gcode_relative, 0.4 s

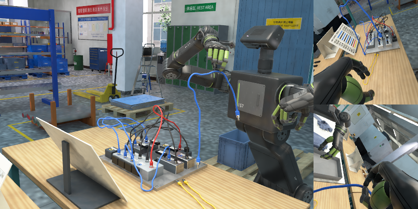R 386 113 496, 30 35 -89, 23 88 42, 0, tips 17 37 107, 20 51 108, 6 45 63, -10 43 56, -22 42 51. L 280 349 347, -18 -16 -97, -65 76 -1, 35, tips 15 -22 124, 24 -72 126, 6 -72 125, -10 -40 66, -22 -39 59. Base. Camera 1087 925 612, -47 -85 -23, -88 47 3

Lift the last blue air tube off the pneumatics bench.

T1 G91 G1 X0.0 Y0.0 Z0.0 A0.0 B0.0 C0.0 S0.6
